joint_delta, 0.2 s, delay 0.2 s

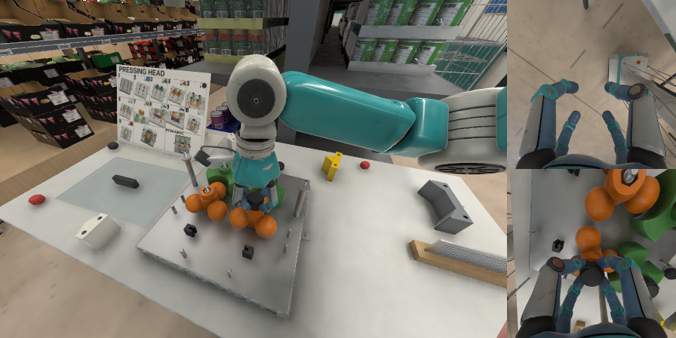R joints 31 25 -50 109 42 -105 136, 347 -130 942, -1 1 -100, 33 -95 -1, 29, tips 0 -20 123, 21 0 123, 0 22 123, -22 0 123. L joints 21 96 -49 132 -106 63 0, 271 421 1014, 1 0 -100, 67 -74 1, 54, tips 0 34 123, 33 0 123, 0 -34 123, -33 0 123. Torso joints 621. Base. Head -25 42. Camera 151 -36 1222, 67 -31 -67, -42 -91 0

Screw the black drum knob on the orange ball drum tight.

R570552416504570569163510t500494500i506500500m500506500r494500500 L500499500500499500500501t500499500i500500500m500500500r500500500 B500500500 E500500
